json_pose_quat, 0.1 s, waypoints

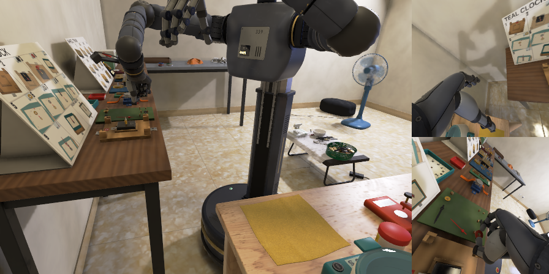R 514 -206 923, -1 0 -100, -66 -75 1, 7, tips 18 31 107, 18 61 108, 6 45 62, -10 43 56, -22 41 51. L 591 156 1153, 0 0 -100, -100 0 0, 96, tips 15 12 123, 21 -106 124, 4 -106 125, -13 -107 122, -28 -104 102. Base. Camera 946 544 1166, -67 -63 -40, -69 72 2
{"right": {"position": [0.514, -0.206, 0.923], "rotation": [0.003, 0.937, -0.350, -0.002], "gripper": 0.007, "thumb": [0.018, 0.031, 0.107], "index": [0.018, 0.061, 0.108], "middle": [0.006, 0.045, 0.062], "ring": [-0.010, 0.043, 0.056], "little": [-0.022, 0.041, 0.051]}, "left": {"position": [0.591, 0.156, 1.153], "rotation": [0.000, -0.707, 0.707, 0.000], "gripper": 0.096, "thumb": [0.015, 0.012, 0.123], "index": [0.021, -0.106, 0.124], "middle": [0.004, -0.106, 0.125], "ring": [-0.013, -0.107, 0.122], "little": [-0.028, -0.104, 0.102]}, "base": [0.000, 0.000, 0.000]}

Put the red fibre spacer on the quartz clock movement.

{"right": {"position": [0.541, -0.184, 0.923], "rotation": [0.001, 0.970, -0.243, 0.002], "gripper": 0.000, "thumb": [0.017, 0.036, 0.104], "index": [0.019, 0.055, 0.105], "ring": [-0.010, 0.044, 0.056], "little": [-0.021, 0.041, 0.052]}, "base": [0.000, 0.000, -0.001]}
